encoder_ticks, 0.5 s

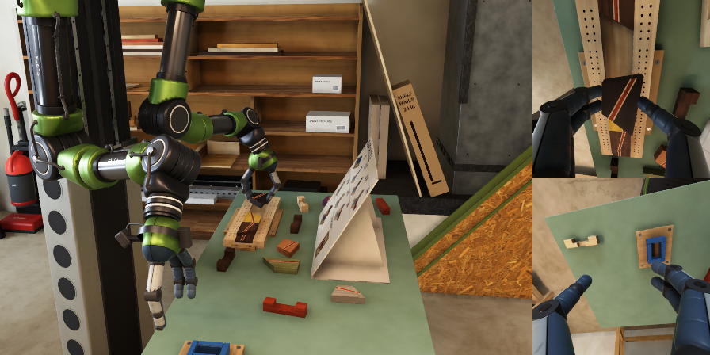R joints 10 -12 115 -36 -80 -114, 417 -345 183, 10 -1 -99, -26 96 -4, 83, tips 0 -50 145, 12 49 146, -12 49 147. L joints 85 -27 110 34 -76 102, 143 428 79, -10 -4 -99, 97 23 -11, 45, tips 0 30 145, 12 -32 146, -12 -32 146. Torso joints 845. Base. Camera 929 -946 650, -46 83 -31, 88 48 -1
2161,1911,3358,1638,1138,748,83,0,-50,145,12,49,146,-12,49,147,3019,1746,3301,2430,1188,3211,45,0,30,145,12,-32,146,-12,-32,146,845,0,0,2048

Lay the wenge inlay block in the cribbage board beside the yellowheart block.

2162,1911,3357,1639,1139,747,83,0,-50,146,12,50,146,-12,50,147,3037,1724,3289,2421,1279,3218,30,0,15,140,12,-18,143,-12,-19,144,845,0,0,2048
